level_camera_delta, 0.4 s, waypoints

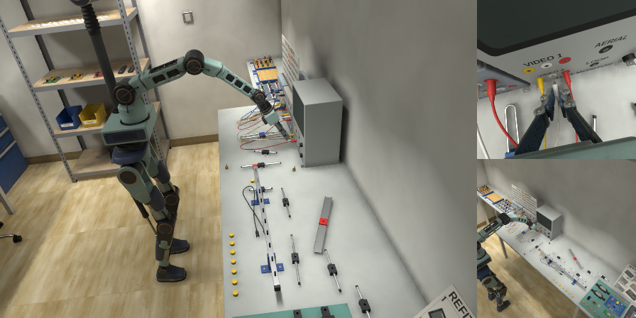R 159 929 1607, 49 87 3, 7 0 -100, 11. Base. Camera 994, -6 55 84, 99 10 0

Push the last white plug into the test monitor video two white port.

R501501501500500500489 B500500500
